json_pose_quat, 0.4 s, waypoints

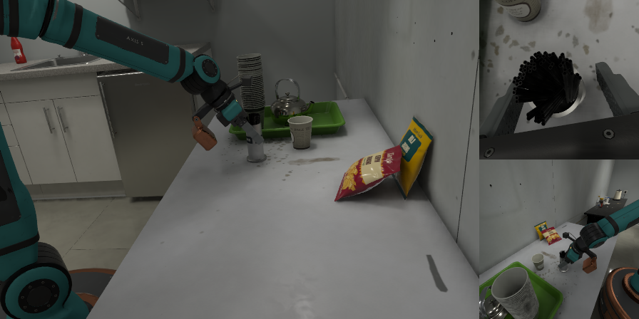R 406 517 74, 47 33 -82, 57 -82 0, 76. Camera 857 -414 431, -44 81 -38, 89 44 -11
{"arm": {"position": [0.406, 0.517, 0.074], "rotation": [0.091, -0.909, -0.287, -0.287], "gripper": 0.076}}

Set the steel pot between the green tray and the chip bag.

{"arm": {"position": [0.406, 0.516, 0.074], "gripper": 0.038}}
